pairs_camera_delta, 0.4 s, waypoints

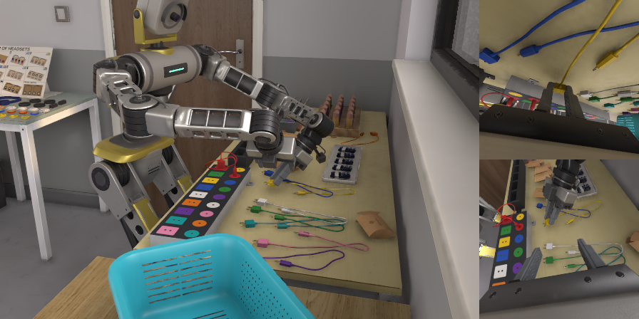R 95 12 1198, 19 40 89, 96 9 -25, 70. L 109 59 1396, -62 77 14, 21 33 -92, 22. Base. Camera 1320, 0 -94 -34

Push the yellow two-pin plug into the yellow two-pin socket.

R: position x=+0 y=+0 z=+0 | L: position x=+15 y=-89 z=-36 rotation rx=-1.7 ry=+26.0 rz=-7.0 grip=-22
